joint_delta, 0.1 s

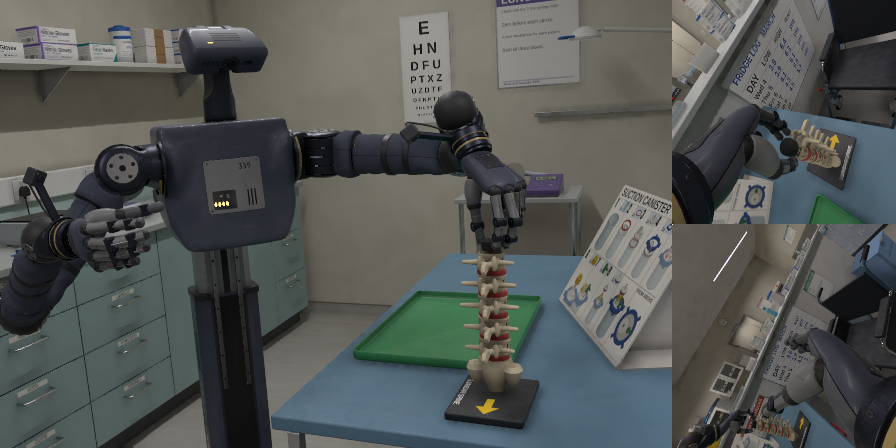R joints 16 41 2 115 -105 33 -101, 577 -237 353, 36 92 17, 93 -35 -9, 96, tips 15 -12 123, 21 106 124, 4 106 125, -13 107 122, -28 104 102. L joints 85 44 -68 82 61 -79 38, 672 267 267, 0 0 -100, -100 -4 0, 35, tips 15 -21 125, 24 -71 125, 6 -72 126, -10 -40 66, -21 -39 59. Torso joints 741. Camera 1570 -343 492, -92 36 -17, 38 92 -7

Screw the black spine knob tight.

R499500500499502499498500 L524447459491401372763499t500500500i500501500m500500500r500500500l500500499
